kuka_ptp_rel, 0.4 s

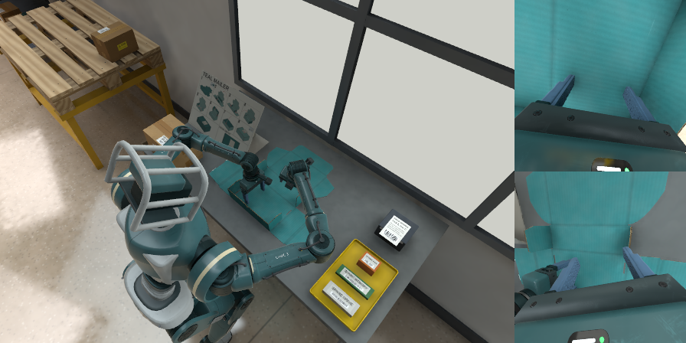R joints 90 32 -87 89 87 -73 45, 549 -82 112, 22 25 -94, 24 -95 -20, 79. L joints 81 25 -91 95 84 -78 -21, 451 40 16, 0 -13 -99, -100 1 0, 89. Torso joints 301. Base. Camera -117 -547 1234, 43 43 -79, 70 -71 -1

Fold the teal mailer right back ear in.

R: PTP_REL {A1 -0.18, A2 -5.73, A3 1.95, A4 -16.81, A5 8.79, A6 -13.65, A7 -49.28}
R: GRIP(101.4)
L: GRIP(89.9)
